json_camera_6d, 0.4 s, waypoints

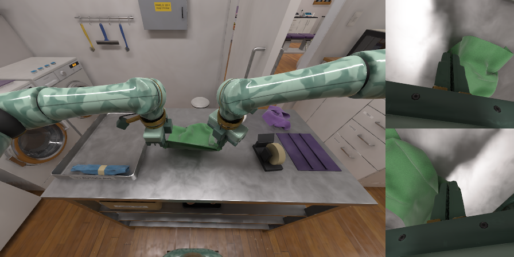R 101 53 461, 0 61 80, 68 59 -44, 2. L -108 50 463, 0 60 80, 0 -80 60, 2. Base. Head 0 45. Camera 476, 0 -71 -71
{"right": {"position": [0.101, 0.053, 0.461], "rotation": [0.734, -0.539, 0.413, 0.679, 0.585, -0.444], "gripper": 0.002}, "left": {"position": [-0.108, 0.050, 0.463], "rotation": [-1.000, 0.001, 0.002, 0.000, -0.796, 0.605], "gripper": 0.002}, "base": [0.000, 0.000, 0.000], "head": [0.000, 0.786]}

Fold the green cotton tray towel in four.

{"right": {"position": [0.102, 0.118, 0.459], "rotation": [0.671, -0.546, 0.503, 0.742, 0.496, -0.451], "gripper": 0.000}, "left": {"position": [-0.108, 0.115, 0.461], "rotation": [-1.000, 0.001, 0.001, 0.000, -0.745, 0.668], "gripper": 0.000}, "base": [0.000, 0.000, 0.000], "head": [-0.001, 0.786]}
